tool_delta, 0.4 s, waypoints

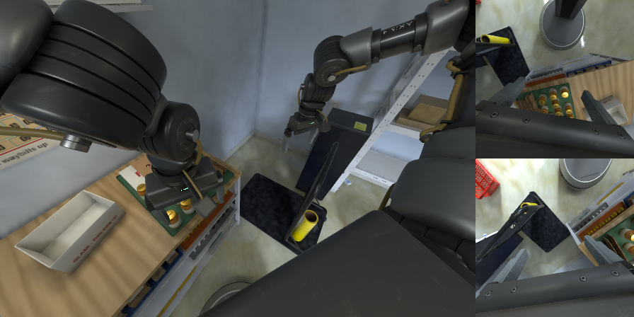R 226 388 457, 0 100 0, -91 0 -42, 110. L -96 326 168, 0 100 0, -91 0 -42, 110. Base. Head -25 45. Camera 741, 0 71 70, 100 0 0

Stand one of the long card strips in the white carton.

R499501500500500500500 L500501500500500500500 B500500400
